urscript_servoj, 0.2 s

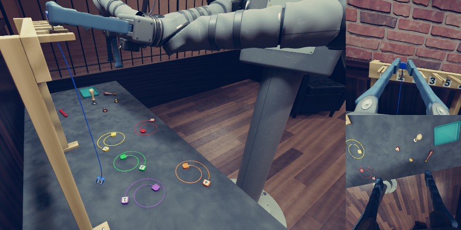R joints 80 11 76 91 50 134 49, 364 -664 240, 0 0 -100, -33 -95 0, 124. L joints 91 -10 -98 66 7 -74 126, 740 -232 467, 94 -27 21, -28 -96 0, 19. Camera 893 152 484, -66 -56 -50, -64 76 0
servoj([1.3972, 0.1935, 1.3250, 1.5970, 0.8697, 2.3458, 0.8571]) # right
rq_move(0) # right
servoj([1.5856, -0.1732, -1.7185, 1.1566, 0.1208, -1.2886, 2.1941]) # left
rq_move(216) # left

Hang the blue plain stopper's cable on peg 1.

servoj([1.5753, -0.1861, -1.7272, 1.1213, 0.1019, -1.2649, 2.2029]) # left
rq_move(228) # left
